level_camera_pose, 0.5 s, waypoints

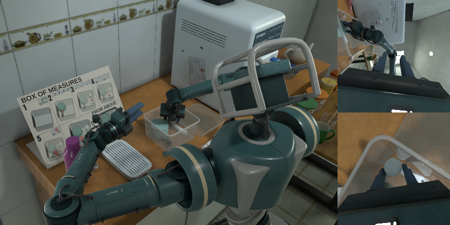R 73 916 1182, 2 91 42, 100 1 -5, 47. L -63 665 914, 64 -14 75, 10 -96 -27, 35. Base. Camera 956, 4 59 80, 100 -6 0
R518729546502591542600501495047 L484666478564486575510404473035 B500500500

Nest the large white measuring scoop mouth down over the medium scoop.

R518728546502591542600500495049 L487658487570484570533420449035
